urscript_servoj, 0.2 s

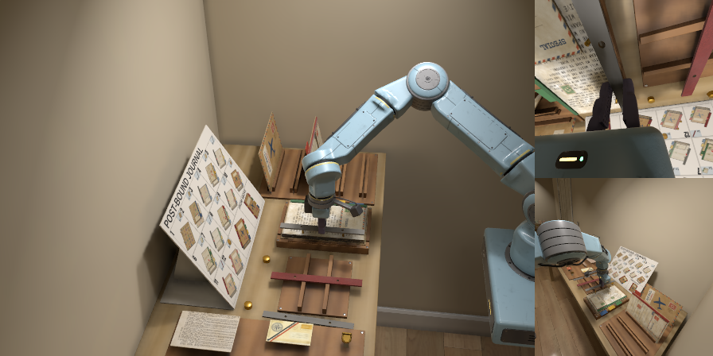R joints 41 63 63 98 -83 73 24, 599 -36 81, 0 1 -100, 2 100 1, 17. Torso joints 585. Base. Camera 455 1249 1240, 17 -78 -61, -98 -17 -5
servoj([0.7149, 1.0968, 1.0954, 1.7045, -1.4462, 1.2719, 0.4139])
rq_move(196)
set_torso([0.585])
set_base([0.000, 0.000, 0.0000])

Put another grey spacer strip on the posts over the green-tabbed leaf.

servoj([0.7318, 1.1009, 1.0907, 1.7047, -1.4457, 1.2617, 0.3902])
rq_move(255)
